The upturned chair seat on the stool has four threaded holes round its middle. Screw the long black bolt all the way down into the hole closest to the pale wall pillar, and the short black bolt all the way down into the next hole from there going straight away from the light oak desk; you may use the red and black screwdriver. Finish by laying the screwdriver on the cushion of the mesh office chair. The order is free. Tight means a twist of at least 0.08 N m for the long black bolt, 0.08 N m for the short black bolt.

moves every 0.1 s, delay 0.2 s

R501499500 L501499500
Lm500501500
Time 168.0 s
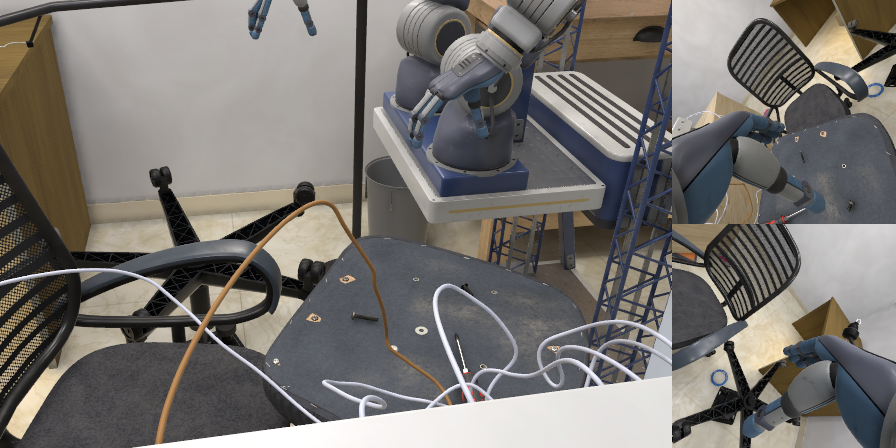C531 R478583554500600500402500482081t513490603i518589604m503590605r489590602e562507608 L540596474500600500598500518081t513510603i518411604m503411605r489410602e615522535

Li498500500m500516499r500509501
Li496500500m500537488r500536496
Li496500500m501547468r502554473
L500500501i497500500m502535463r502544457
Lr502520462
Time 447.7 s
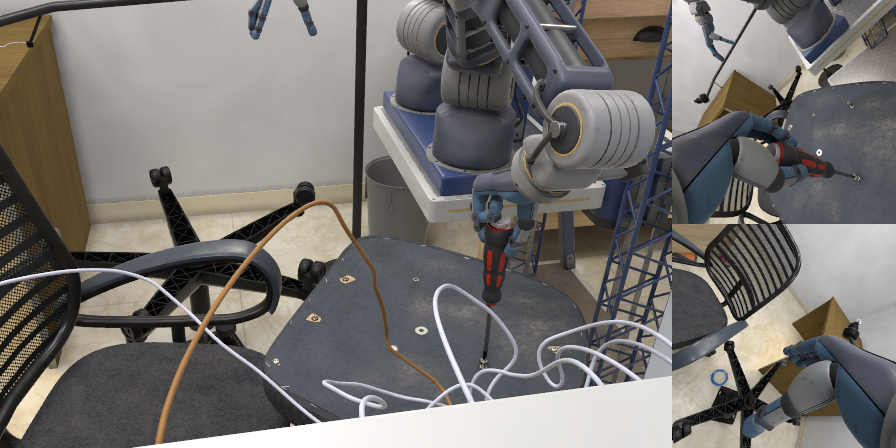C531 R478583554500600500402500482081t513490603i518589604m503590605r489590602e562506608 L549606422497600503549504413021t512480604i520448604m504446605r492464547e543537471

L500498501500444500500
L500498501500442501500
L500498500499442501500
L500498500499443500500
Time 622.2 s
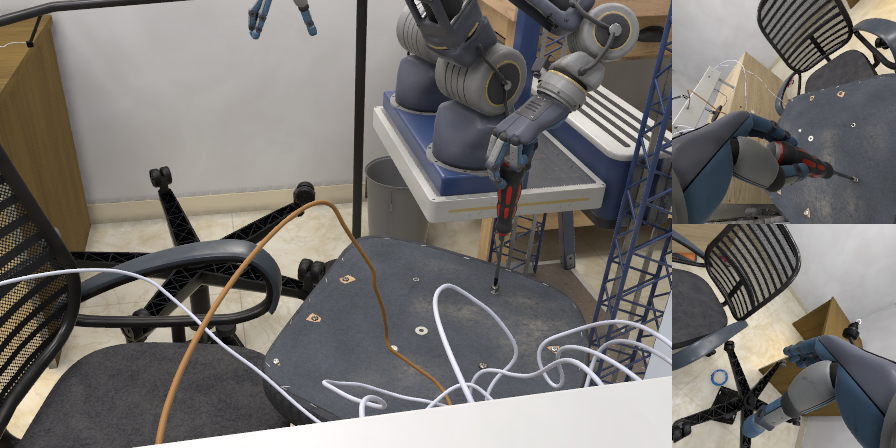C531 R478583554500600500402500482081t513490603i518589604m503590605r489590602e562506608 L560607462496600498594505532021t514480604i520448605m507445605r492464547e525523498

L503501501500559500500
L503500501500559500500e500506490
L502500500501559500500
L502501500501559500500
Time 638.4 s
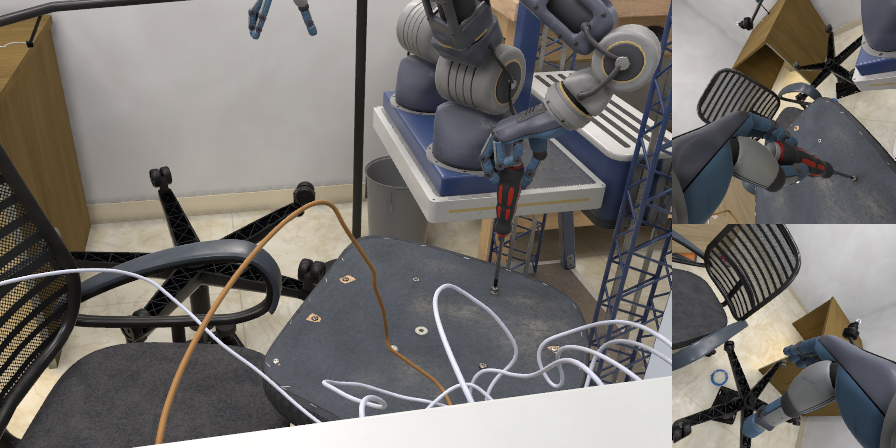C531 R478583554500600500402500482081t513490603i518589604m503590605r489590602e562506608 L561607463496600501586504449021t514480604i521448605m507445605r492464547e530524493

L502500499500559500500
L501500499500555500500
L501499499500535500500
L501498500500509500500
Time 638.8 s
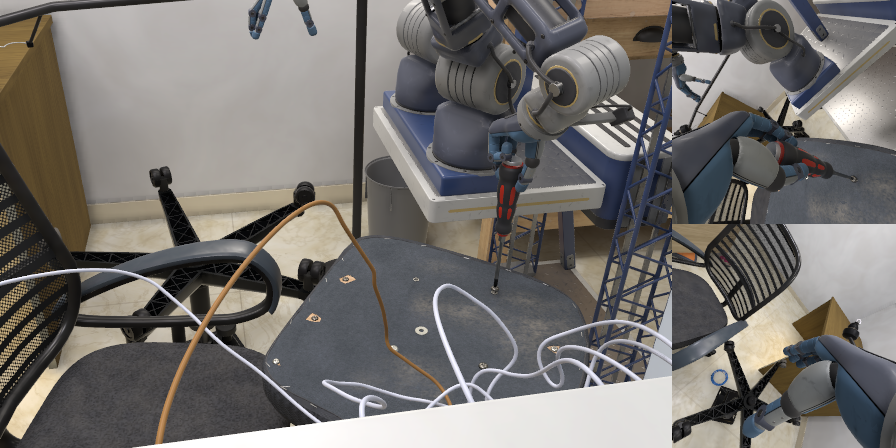C531 R478583554500600500402500482081t513490603i518589604m503590605r489590602e562506608 L562607463499600504516504401021t514480604i521448605m507445605r492464547e527523496

L500498501500478500500
L500498502500454500500t499478493e504507485
L500499501500444500500
L500499501500442501500
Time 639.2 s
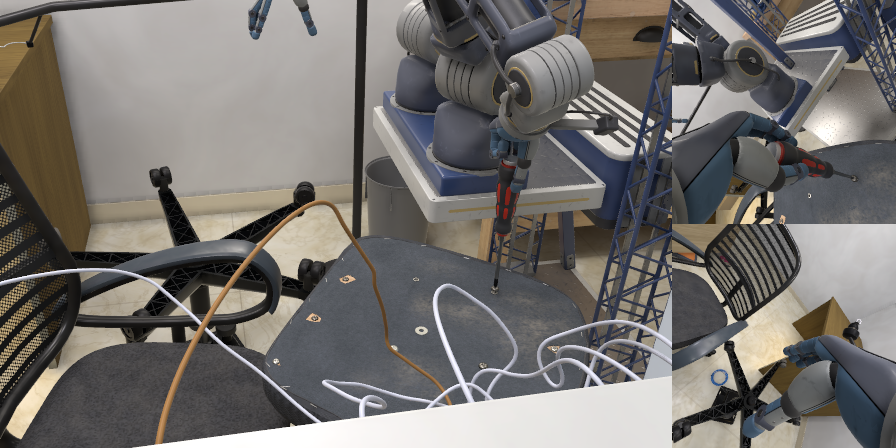C531 R478583554500600500402500482081t513490603i518589604m503590605r489590602e562506608 L561607463499600504520504402021t514480604i521448605m507445605r492464547e528524494

L500499501500442501500
L499499500500442500500e502496505
L499499500500443500500
L499499500499443500500e489496516
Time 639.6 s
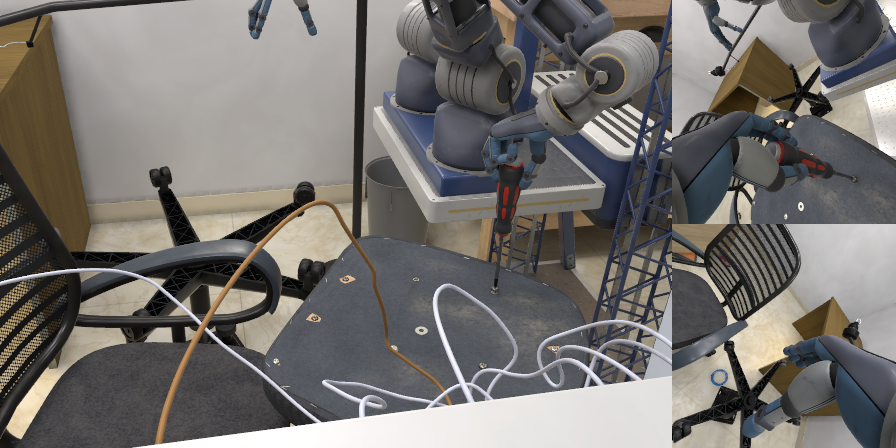C531 R478583554500600500402500482081t513490603i518589604m503590605r489590602e562506608 L561607463496600502588505453021t513480604i521448605m507445605r492464547e530523493

L499499500499442500500e479501519
L499499499500446501500
L500500499500467501500
L501501500500493500500
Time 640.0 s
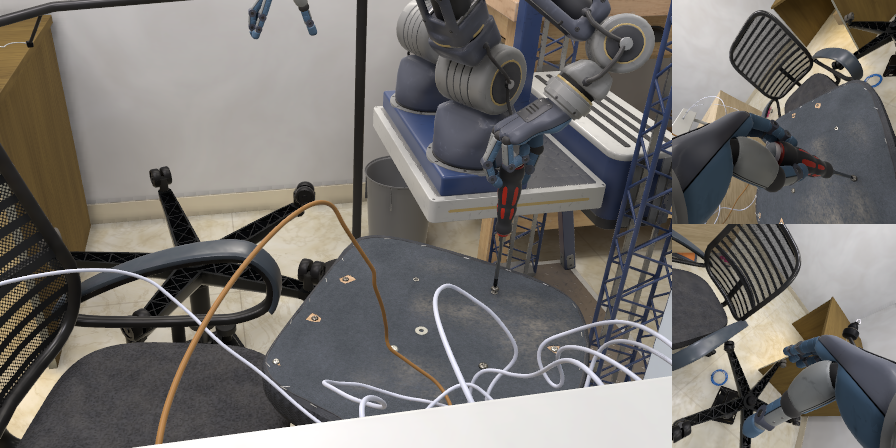C531 R478583554500600500402500482081t513490603i518589604m503590605r489590602e562506608 L560607463496600497593504537021t513480604i521448605m507445605r492464547e522523501

L502501501500523500500e514497490
L502501502500547500500
L502500501500557500500e524499479
L502500501500559500500
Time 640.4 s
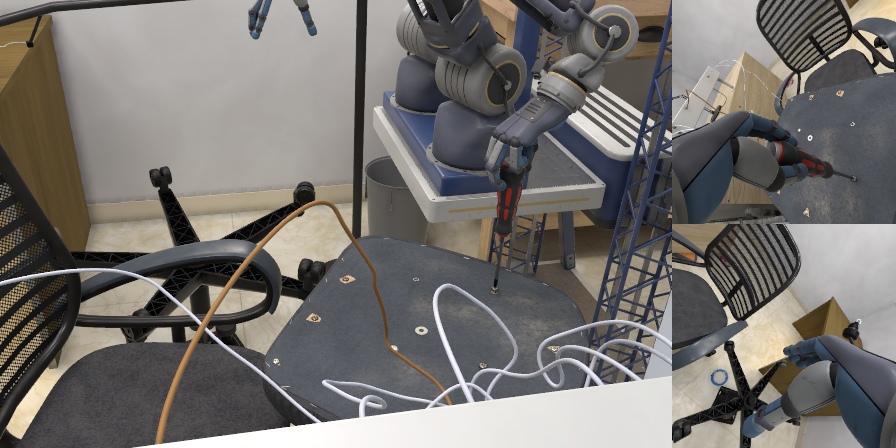C531 R478583554500600500402500482081t513490603i518589604m503590605r489590602e562506608 L560607463496600498594505533021t513479604i521448605m507445605r492464547e527522498

L502500501500559500500e506506484
L502500501500560500500
L502501500501559500500
L502500500501559500500
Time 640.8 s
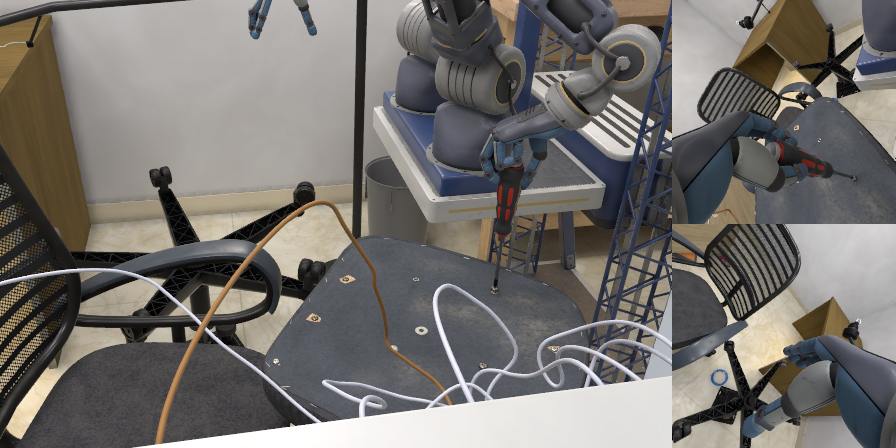C531 R478583554500600500402500482081t513490603i518589604m503590605r489590602e562506608 L561607463496600501586504449021t513479604i521448605m507445605r492464547e530524493

L502500499500559500500e489500510
L502500499500555500500
L501500499500534500500
L501500500500512500500
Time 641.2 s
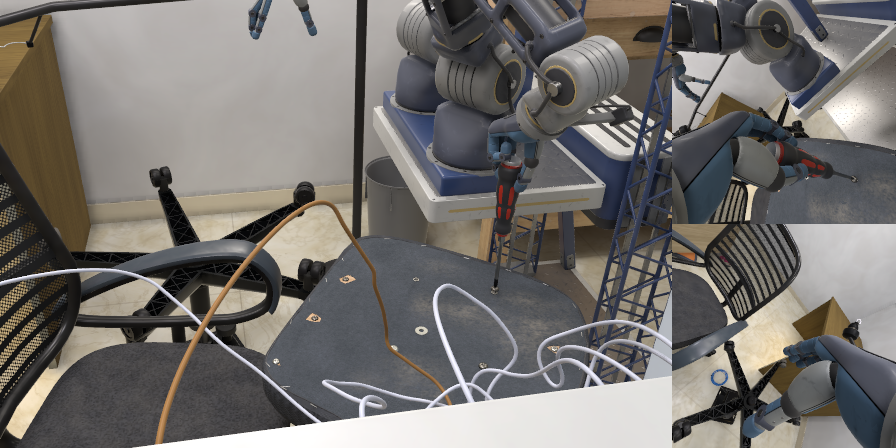C531 R478583554500600500402500482081t513490603i518589604m503590605r489590602e562506608 L561608463499600504516504401021t513479604i521448605m507445605r492464547e526523496

Lt501478493
hold
L501500500500500500500
L501499500
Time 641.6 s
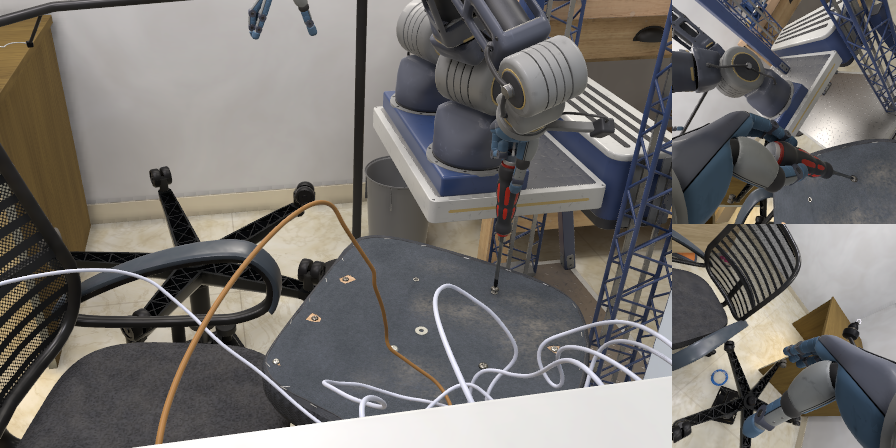C531 R478583554500600500402500482081t513490603i518589604m503590605r489590602e562506608 L562607463500600504496504400021t513479604i521448605m507445605r492464547e526523497

L501498501500496500500
L500498502500476500500
L500499502500454500500
L500499501500444501500
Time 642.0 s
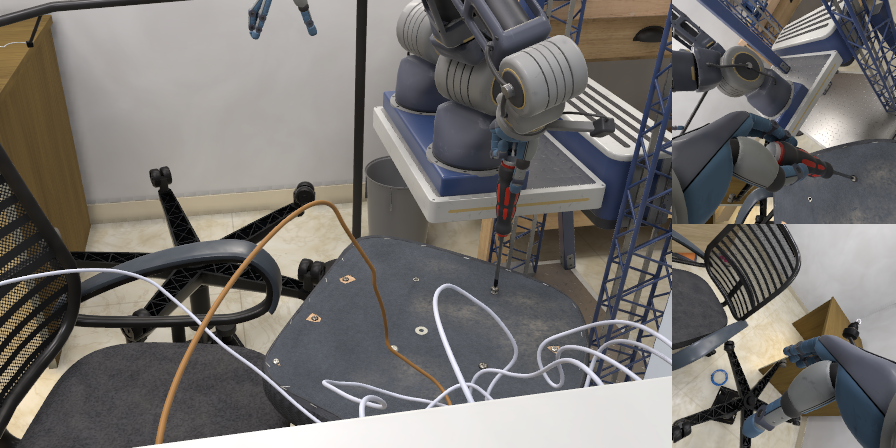C531 R478583554500600500402500482081t513490603i518589604m503590605r489590602e562506608 L561607463500600504503504400021t513480604i521448605m507445605r492464547e527523496

L500499501500442501500
L499499501500442500500e504499498
L499498500500443500500
L499499500499443500500e497495511
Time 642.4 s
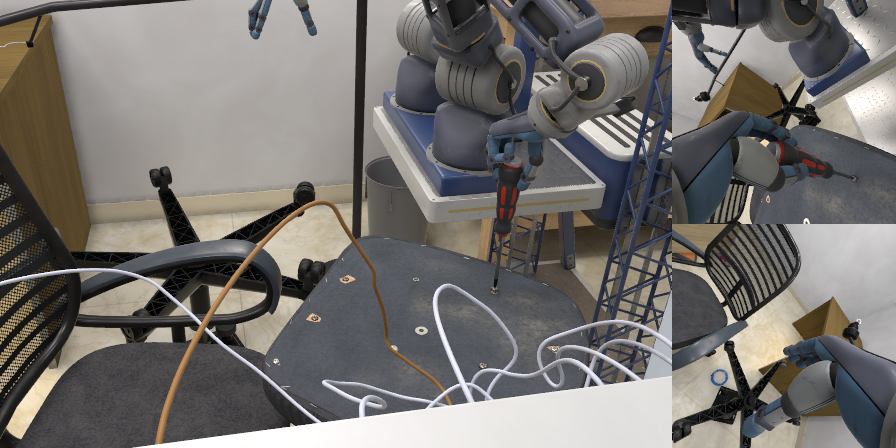C531 R478583554500600500402500482081t513490603i518589604m503590605r489590602e562506608 L561607463496600503576505435021t513480604i521448605m507445605r492464547e530524492

L500499500499442500500
L499499499500443501500e480500520
L500499499500447501500
L500500500500467500500
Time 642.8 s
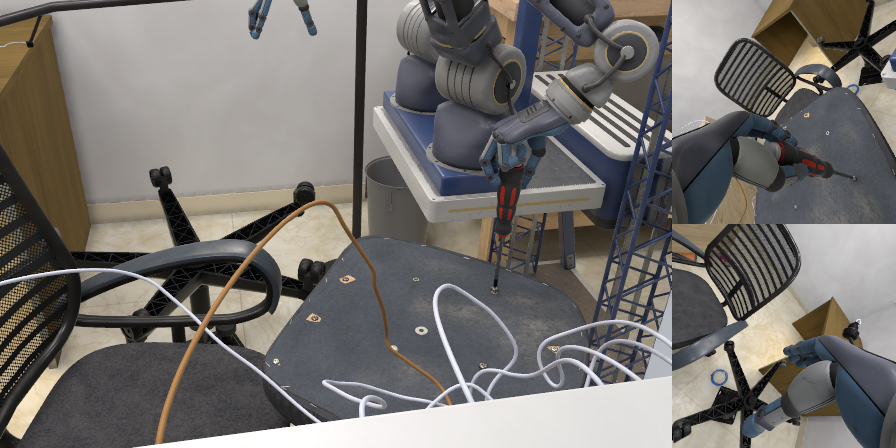C531 R478583554500600500402500482081t513490603i518589604m503590605r489590602e562506608 L560607463496600498599504516021t513480604i521448605m507445605r492464547e526522499

L501501500500492500500
L501501500500522500500e515496488
L501501502500547500500e526495480
L502501502500558500500
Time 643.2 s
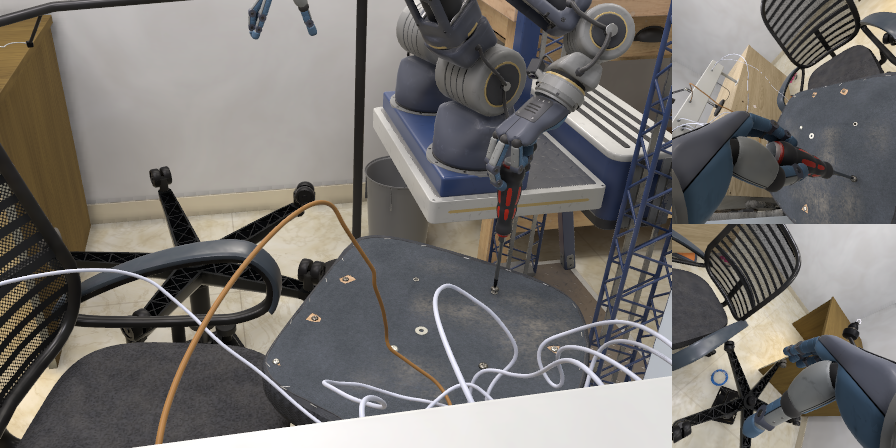C531 R478583554500600500402500482081t513490603i518589604m503590605r489590602e562506608 L560608462496600497587505549021t514479604i521448605m507445605r492464547e523523500

L503500501500559500500e516504481
L502500501500559500500
L502500501501559500500
L503500500501560500500e495505495
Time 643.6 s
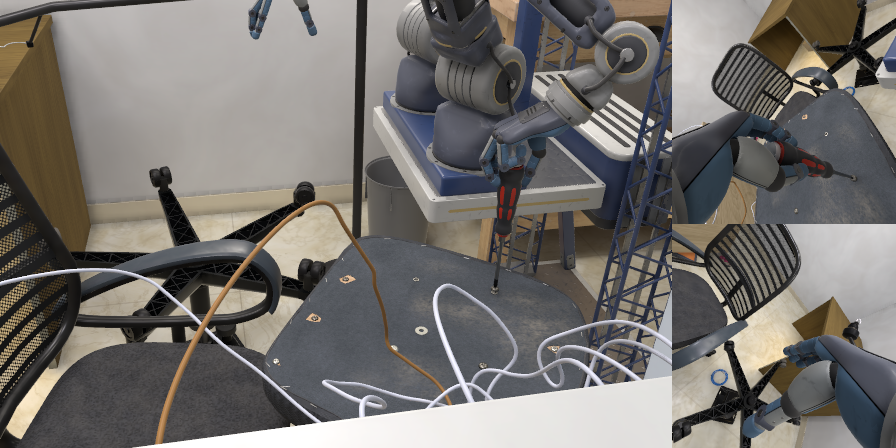C531 R478583554500600500402500482081t513490603i518589604m503590605r489590602e562506608 L561608463496600500595504469021t514480604i521448605m507445605r492464547e530523493

L503500499500559500500
L502500499500559500500
L501500499501555500500
L501499499501535500500
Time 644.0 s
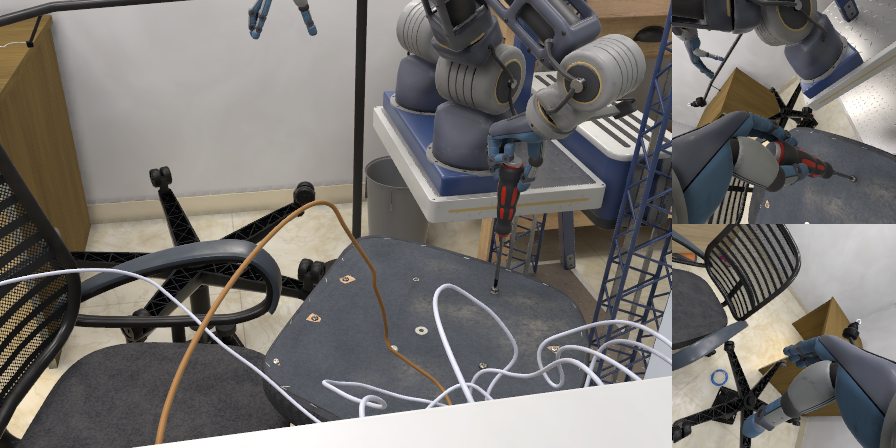C531 R478583554500600500402500482081t513490603i518589604m503590605r489590602e562506608 L562608463498600504537504407021t514480604i521448605m507445605r492464547e528524495

L501498500500509500500
L500498502500478500500
L500498502500454500500e504507485
L500499501500443500500
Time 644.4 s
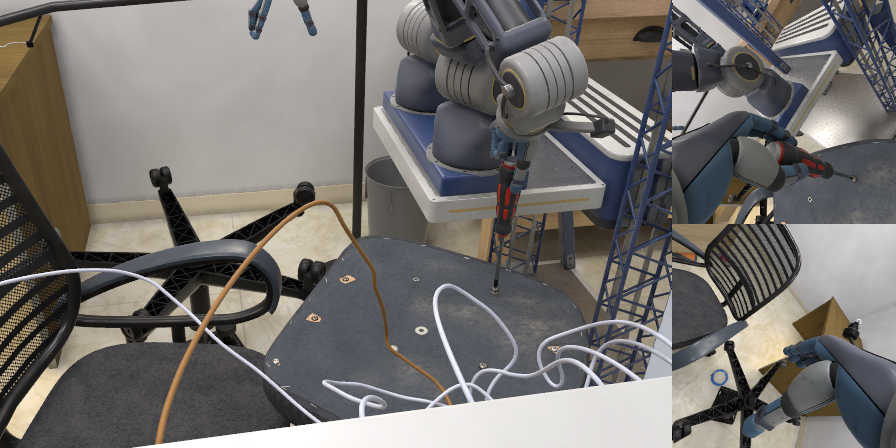C531 R478583554500600500402500482081t513490603i518589604m503590605r489590602e562506608 L561607463500600505502505400021t514480604i521448605m507445605r492464547e527523496

L500499501499442501500
L499499501499442501500
L499499500500442500500e502496504
L499499500500443500500
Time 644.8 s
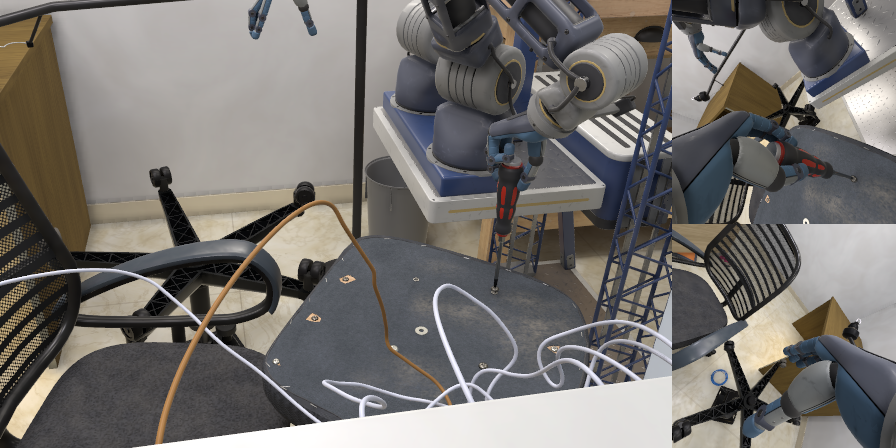C531 R478583554500600500402500482081t513490603i518589604m503590605r489590602e562506608 L561607463496600502575504435021t514480604i521448605m507445605r492464547e531524493

L500499500500443500500e489497515
L500499499500442501500
L499499499500446501500e471506520
L500500500500467500500
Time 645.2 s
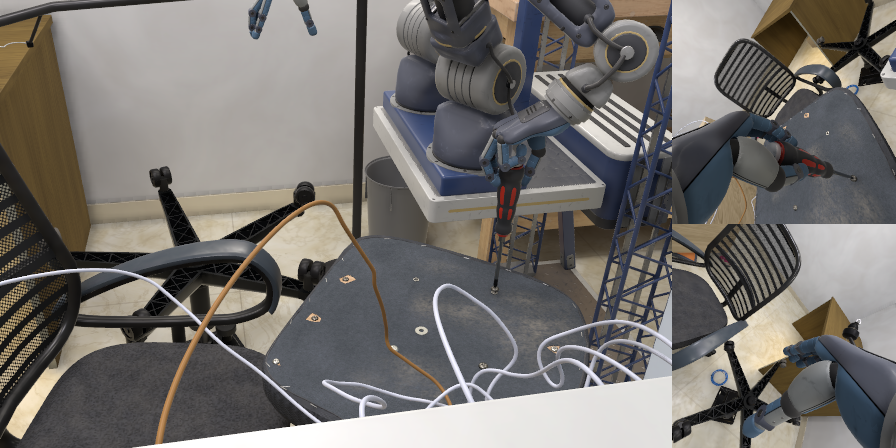C531 R478583554500600500402500482081t513490603i518589604m503590605r489590602e562506608 L560607463496600499599504516021t514480604i521448605m507445605r492464547e526522499

L501501500499493500500
L501501501500523500500
L501501502500546500500e527494482
L502500501500557500500
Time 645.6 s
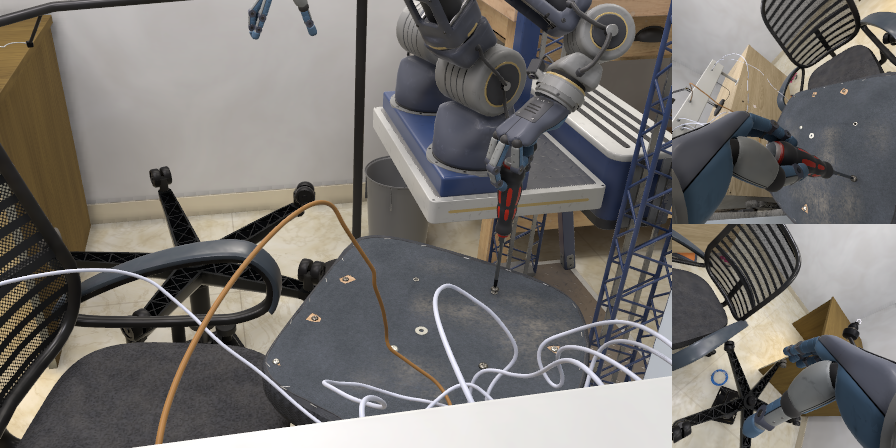C531 R478583554500600500402500482081t513490603i518589604m503590605r489590602e562506608 L560608462496600497587505548021t514480604i521448605m507445605r492464547e524523501

L502500501500559500500e515504480
L502500501500560500500
L503500501501559500500
L503501500501559500500e494505495
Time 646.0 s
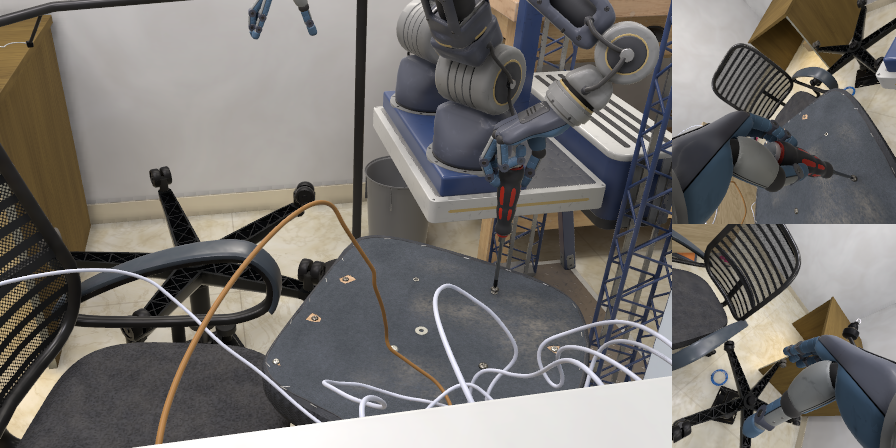C531 R478583554500600500402500482081t513490603i518589604m503590605r489590602e562506608 L561608463496600500595504469021t514480604i521448605m507445605r492464547e530523493

L502500499500559500500
L501500499500559500500
L502500499500554500500
L501500499500534500500
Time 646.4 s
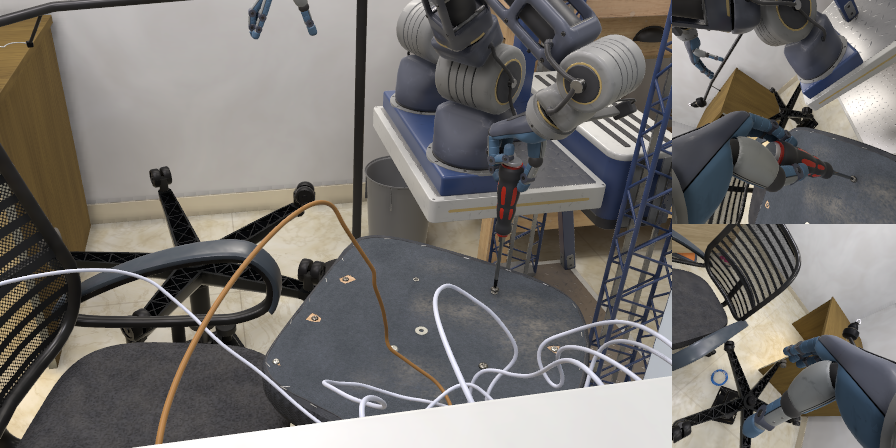C531 R478583554500600500402500482081t513490603i518589604m503590605r489590602e562506608 L561608463498600504536504407021t514480604i521448605m507445605r492464547e528524494

hold
L501500501500502500500
hold
hold
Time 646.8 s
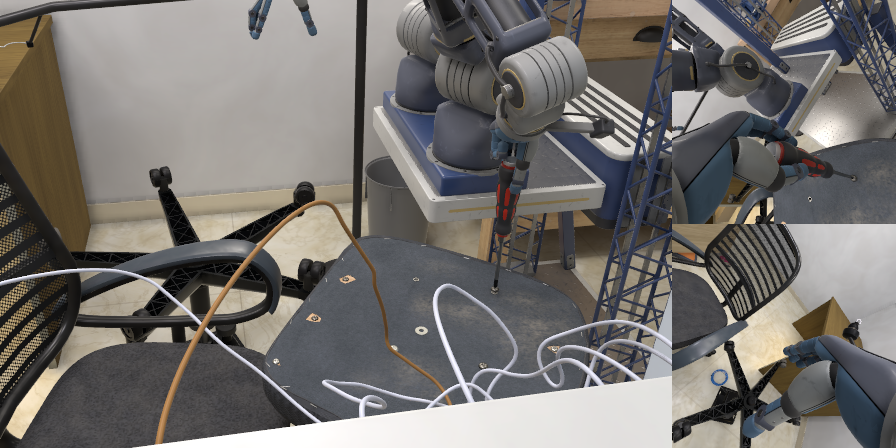C531 R478583554500600500402500482081t513490603i518589604m503590605r489590602e562506608 L562608463500600504496504400021t514480604i521448605m507445605r492464547e527522497

L501499500
L501498500500496500500
L500498501500476500500
L500499502500454500500e504507485
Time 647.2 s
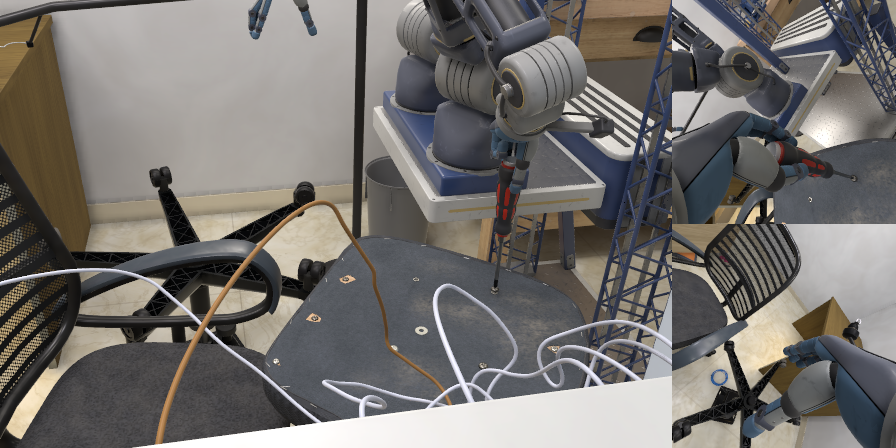C531 R478583554500600500402500482081t513490603i518589604m503590605r489590602e562506608 L562607463500600504498504400021t514480604i521448605m507445605r492464547e527522497

L500499502500444500500
L499499501500442501500
L499499501500442501500e506498498
L500499500500442500500
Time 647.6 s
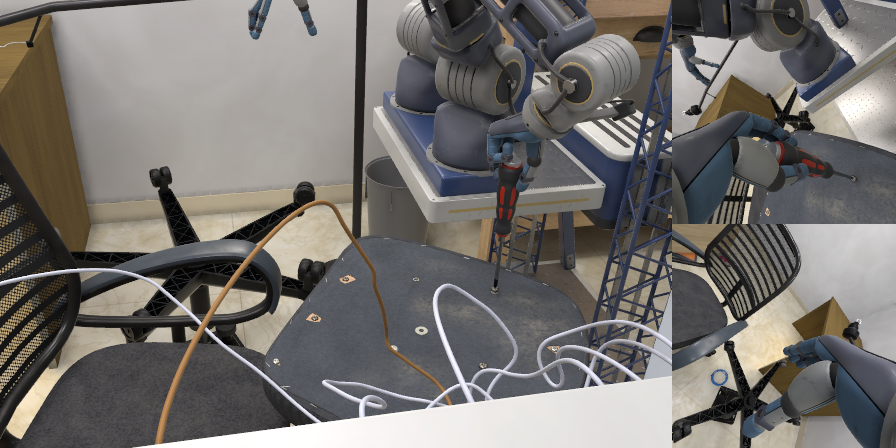C531 R478583554500600500402500482081t513490603i518589604m503590605r489590602e562506608 L561607463497600503568504427021t514480604i521448605m507445605r492464547e530524492

L499499500500443500500e497495511
L499499500500443500500
L499499499500442500500e480499520
L500499499499446501500
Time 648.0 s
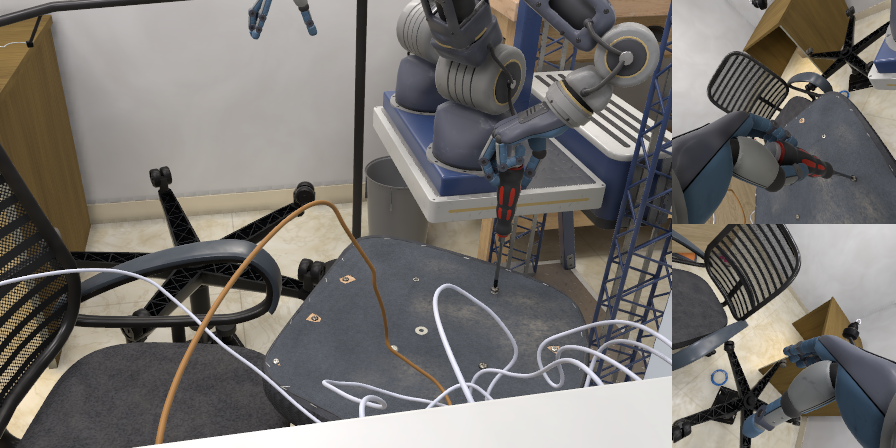C531 R478583554500600500402500482081t513490603i518589604m503590605r489590602e562506608 L560608463496600499600504505021t514480604i521448605m507445605r492464547e528522497

L501500500499467501500e478506512
L501501500500493500500
L501501501500523499500
L501501502500547500500e528493483
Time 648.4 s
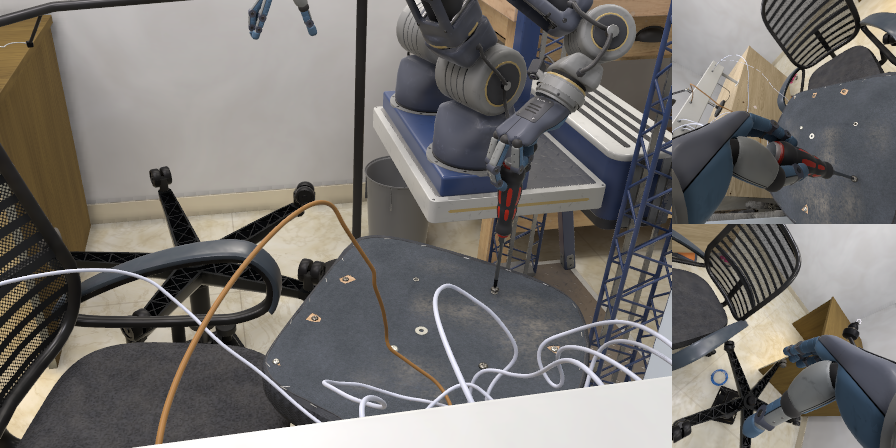C531 R478583554500600500402500482081t513490603i518589604m503590605r489590602e562506608 L560608462496600497585505552021t514480604i521448605m507445605r492464547e521524501

L502500501500557500500
L502500501501559500500e515504479
L502500501501560500500
L503500501500560500500e499507489
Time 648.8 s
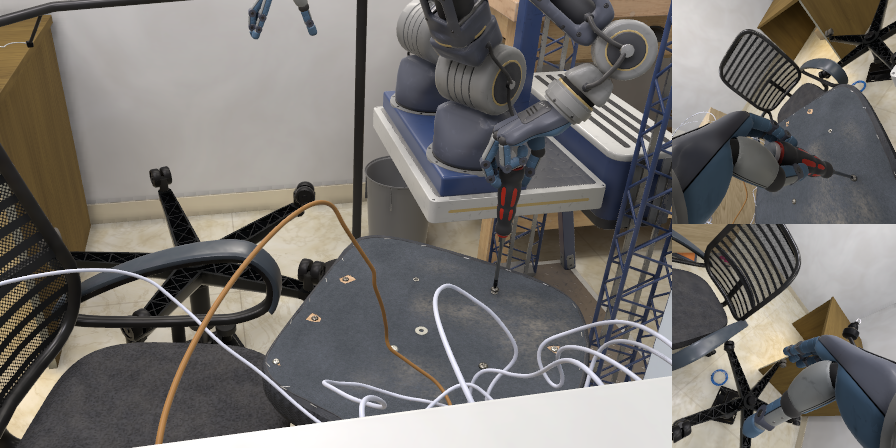C531 R478583554500600500402500482081t513490603i518589604m503590605r489590602e562506608 L560608463496600500598504480021t514480604i521448605m507445605r492464547e530523495

L503501500500560501500
L502500500501559500500
L502500499500559500500
L502500499500555500500
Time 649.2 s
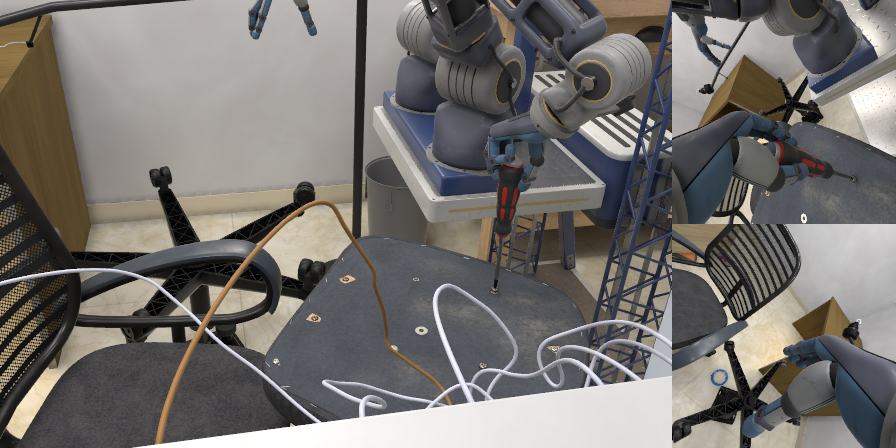C531 R478583554500600500402500482081t513490603i518589604m503590605r489590602e562506608 L561608463498600504547504412021t514480604i521448605m507445605r492464547e529524493

L501499499500535500500
L500498499500509500500
L500498501500478500500
L500499502500454500500e504507485
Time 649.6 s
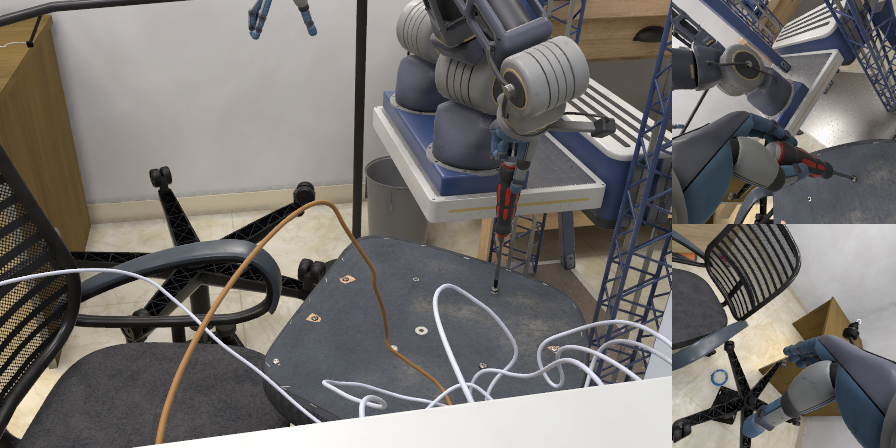C531 R478583554500600500402500482081t513490603i518589604m503590605r489590602e562506608 L562608463500600504498504400021t514480604i521448605m507445605r492464547e527522497

L500499501500444501500
L500498500500442501500
L500499501500442500500e506498498
L499499501500443500500
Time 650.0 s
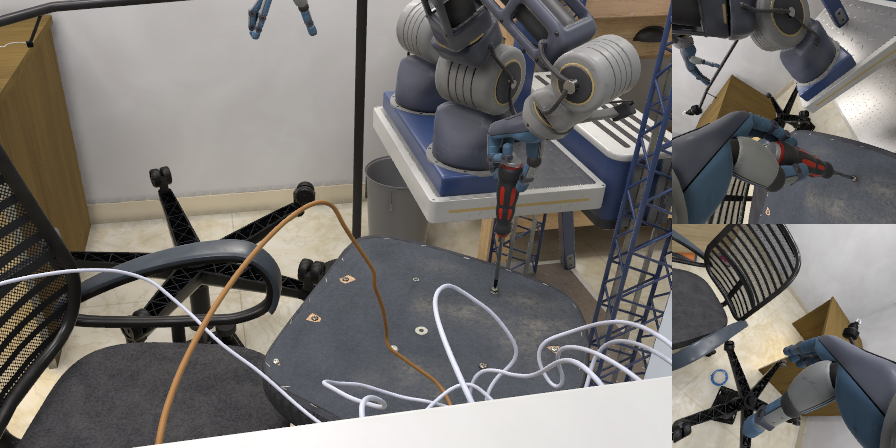C531 R478583554500600500402500482081t513490603i518589604m503590605r489590602e562506608 L561607463497600503568504427021t514480604i521448605m507445605r492464547e530524492

L499499500500443500500e497495511
L499499500500442501500
L499499499499442501500e480499520
L500499499499447500500
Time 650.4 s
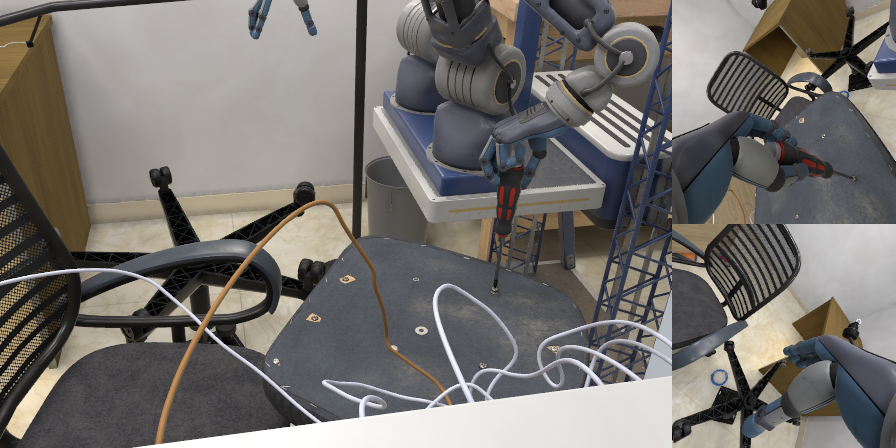C531 R478583554500600500402500482081t513490603i518589604m503590605r489590602e562506608 L560608463495600499600505505021t514480604i521448605m507445605r492464547e529522497

L500500500500467500500
L501501500500492500500
L501501500500523500500e515497489
L501501502500547500500
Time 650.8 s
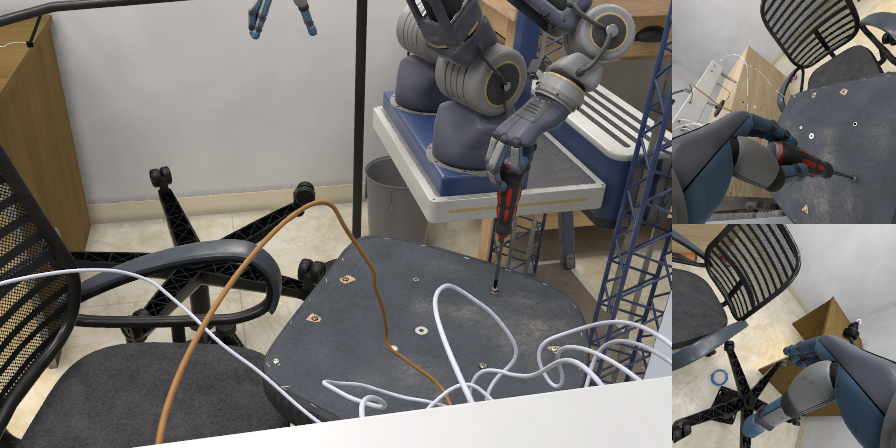C531 R478583554500600500402500482081t513490603i518589604m503590605r489590602e562506608 L560608462496600496585505552021t514480604i521448605m507445605r492464547e521523502

L502500502500557500500e525499478
L502500501500559500500
L502500501501560500500e506507484
L503500501501560500500
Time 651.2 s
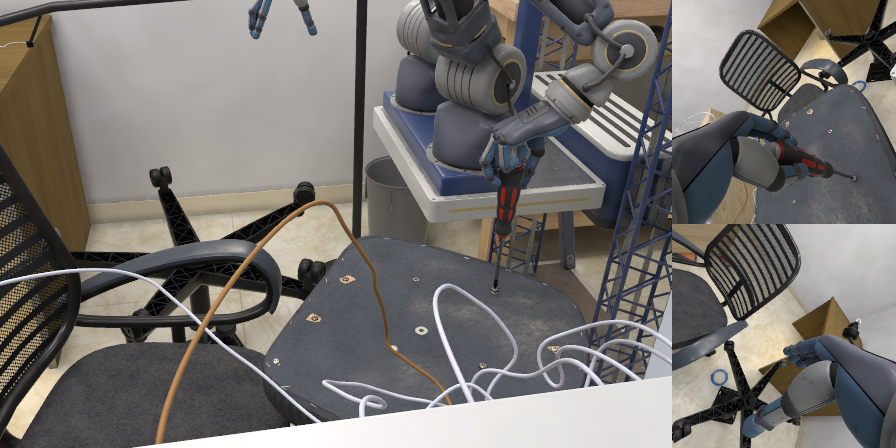C531 R478583554500600500402500482081t513490603i518589604m503590605r489590602e562506608 L560608463496600500598504480021t514480604i521448605m507445605r492464547e530522495

L503500500500559500500
L502500499500559500500e491503502
L502500499501559500500
L502500499501555500500
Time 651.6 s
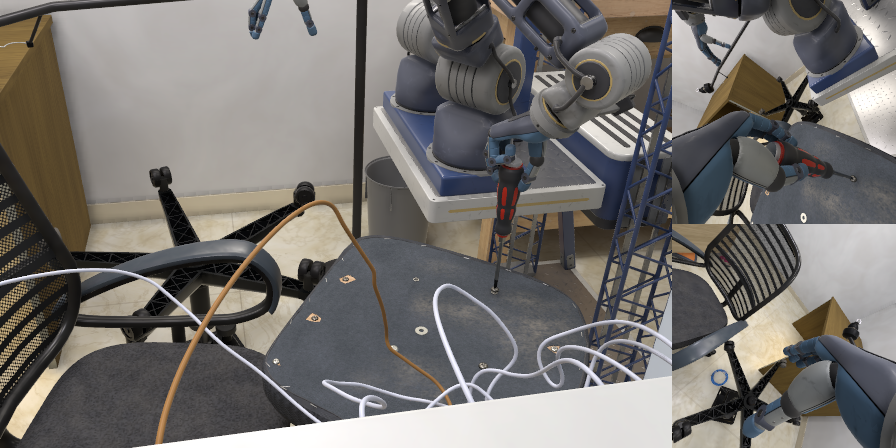C531 R478583554500600500402500482081t513490603i518589604m503590605r489590602e562506608 L561608463498600503547504412021t514480604i521448605m507445605r492464547e529524493

L501500499500535500500
L501500500500513500500
hold
hold
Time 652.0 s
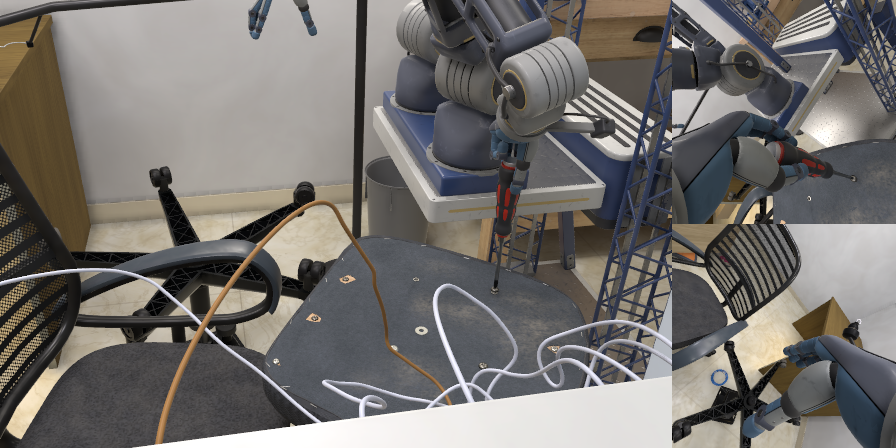C531 R478583554500600500402500482081t513490603i518589604m503590605r489590602e562506608 L562608463500600505496505400021t514480604i521448605m507445605r492464547e526523497

L501499500
L501498500500496500500
L500498501500476500500
L500499502500454501500
L500499502500444501500
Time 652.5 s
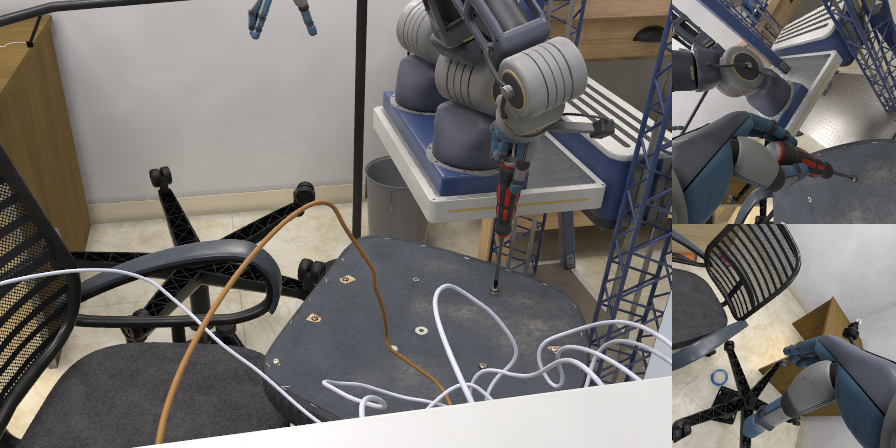C531 R478583554500600500402500482081t513490603i518589604m503590605r489590602e562506608 L562608463500600505502505400021t514480604i521448605m507445605r492464547e527523496

L499498501500442500500e507502493
L499499501500442500500
L499499500500443500500e502496505
L499499500499443500500
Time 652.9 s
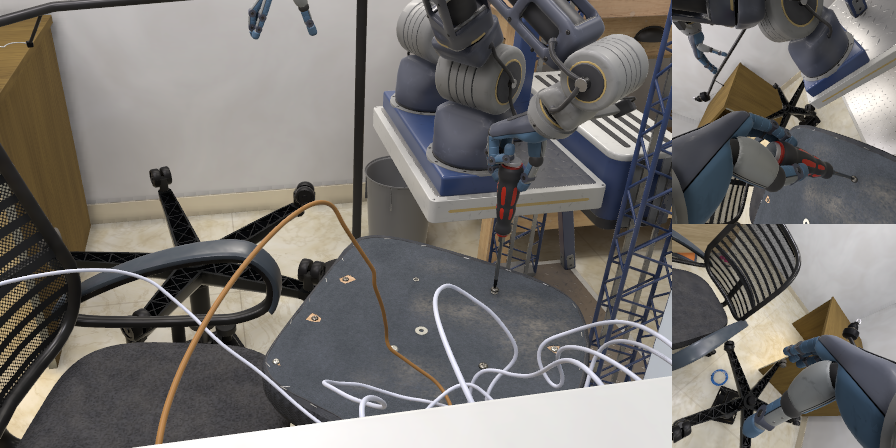C531 R478583554500600500402500482081t513490603i518589604m503590605r489590602e562507608 L561608463497600503576504435021t514480604i521448605m507445605r492464547e530524493

L499499500499442500500e490495516
L500499500500442501500
L500499499500447501500e472506519
L500500499500467500500
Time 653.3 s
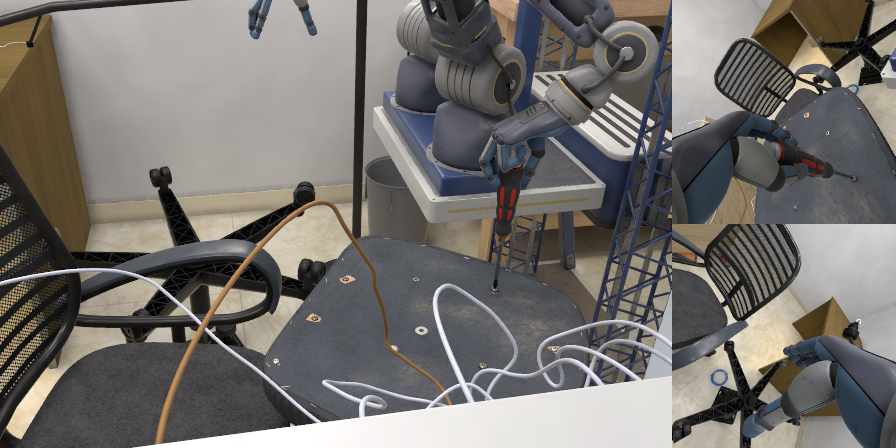C531 R478583554500600500402500482081t513490603i518589604m503590605r489590602e562506608 L560608463496600498599504516021t514480604i521448605m507445605r492464547e526522499

L500501500500492500500
L501501501500523500500
L502501502500547500500e529493482
L502500501500557500500
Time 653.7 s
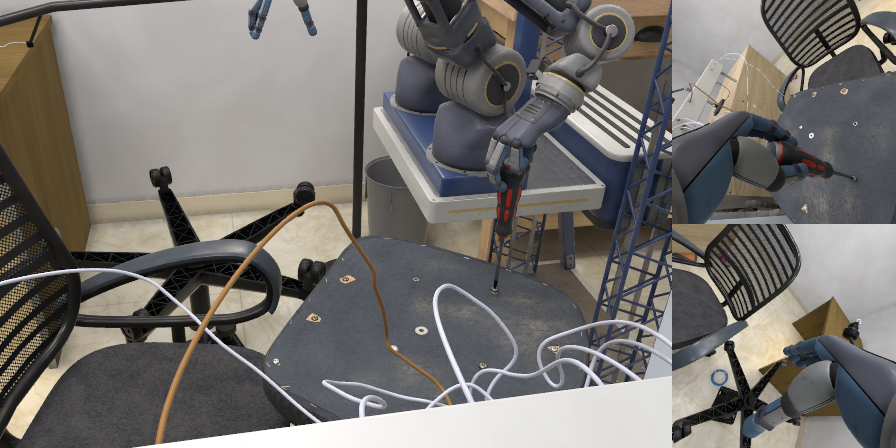C531 R478583554500600500402500482081t513490603i518589604m503590605r489590602e562506608 L560608462496600497587505549021t514480604i521448605m507445605r492464547e524523501

L502500501500559500500e514504480
L502500501500560500500
L503500501500559500500
L503500500501559500500e494506495
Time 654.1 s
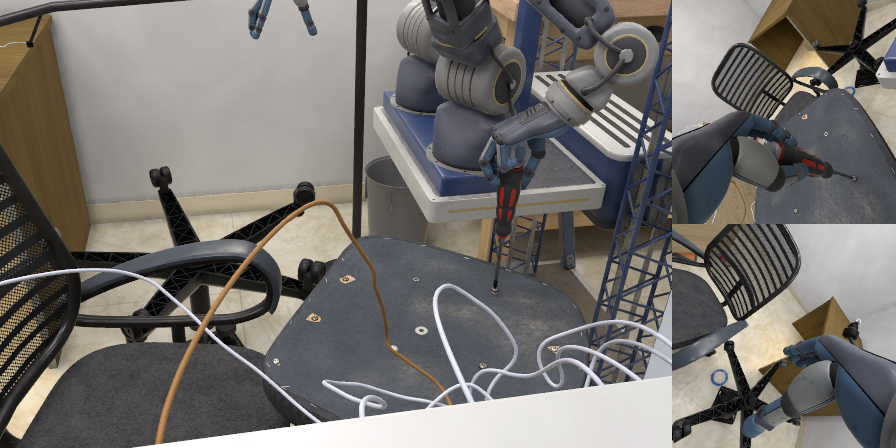C531 R478583554500600500402500482081t513490603i518589604m503590605r489590602e562506608 L561608463496600500595504469021t514480604i521448605m507445605r492464547e531523493

L502500500501559500500
L501500499500559500500
L502500499500555500500
L501499499501534500500
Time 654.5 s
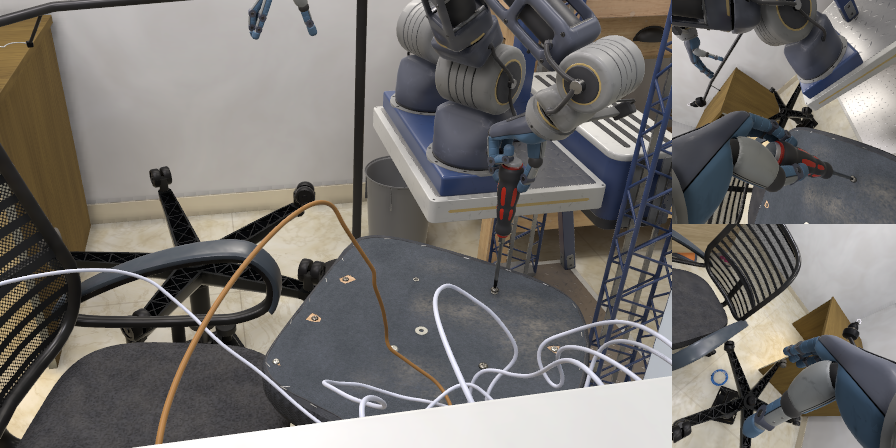C531 R478583554500600500402500482081t513490603i518589604m503590605r489590602e562506608 L561608463498600504536504407021t514480604i521448605m507445605r492464547e528524495

L501498500500508500500
L501498501500478500500
L500499502500454500500e504507485
L500499501500443500500
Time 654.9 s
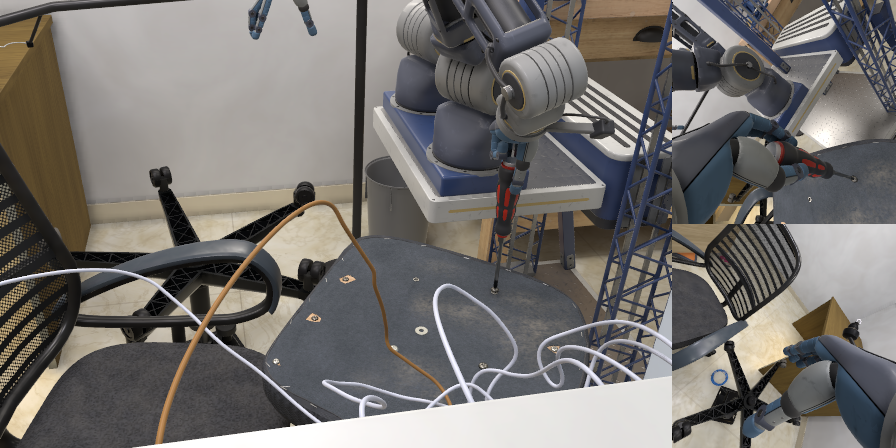C531 R478583554500600500402500482081t513490603i518589604m503590605r489590602e562506608 L562608463500600504502504400021t514480604i521448605m507445605r492464547e528523496

L499499501500442501500
L499499501499442501500
L499499500499442500500e502495505
L499498500500443500500
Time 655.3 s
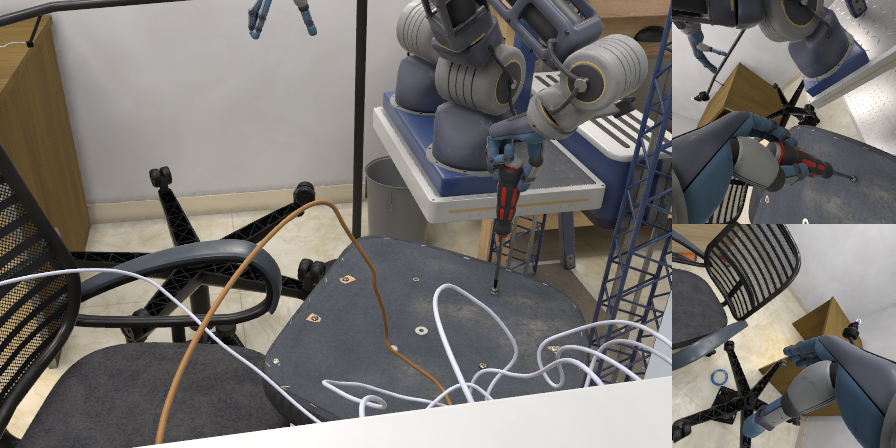C531 R478583554500600500402500482081t513490603i518589604m503590605r489590602e562506608 L561608463496600503575505435021t514480604i521448605m507445605r492464547e531524493

L500499500500443500500e490496516
L500499500500442501500e481500520
L500499499500446501500
L500500499500467500500
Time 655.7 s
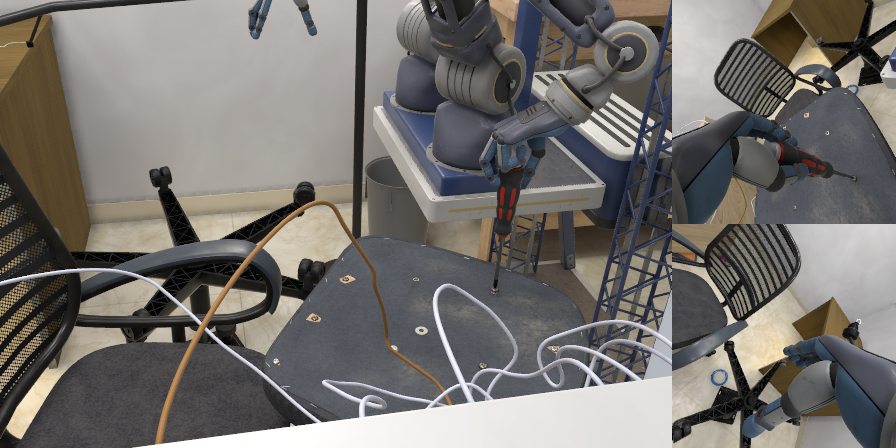C531 R478583554500600500402500482081t513490603i518589604m503590605r489590602e562506608 L560608463496600498599504516021t514480604i521448605m507445605r492464547e526522499

L500501500500493500500
L501501501500523500500e515497489
L501501502500546500500e526496480
L502500501500557500500
